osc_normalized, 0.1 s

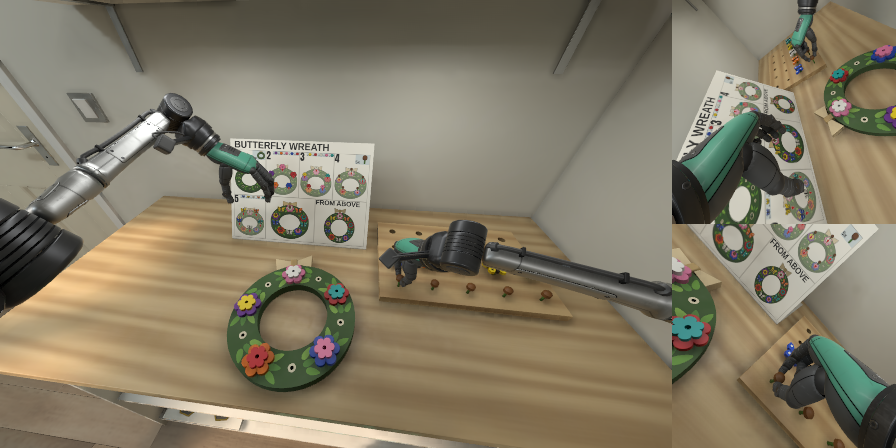R 484 -128 57, 0 1 -100, 98 20 0, 5, tips 15 32 124, 16 60 125, 6 44 65, -9 41 57, -21 41 52. L 620 251 178, 0 0 -100, -14 99 0, 78, tips 15 0 124, 21 -93 125, 4 -93 125, -12 -93 122, -27 -91 108. Base. Head 3 32. Camera 147 4 482, 78 4 -63, 5 -100 -1

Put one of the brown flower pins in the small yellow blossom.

[-0.003, 0.014, 0.063, 0.000, 0.000, 0.000, 1.00, 0.000, 0.000, 0.000, 0.000, 0.000, 0.000, 0.000, 0.000, -0.010, -0.006, 0.005, -0.004, -0.001, 0.004, -0.007, 0.000, 0.000, 0.000, 0.000, 0.000, 0.000, -0.62, 0.000, 0.000, 0.000, 0.000, 0.000, 0.000, 0.000, 0.000, 0.000, 0.000, 0.000, 0.000, 0.000, 0.000, 0.000, 0.000, 0.000, 0.000, 0.000, 0.000]
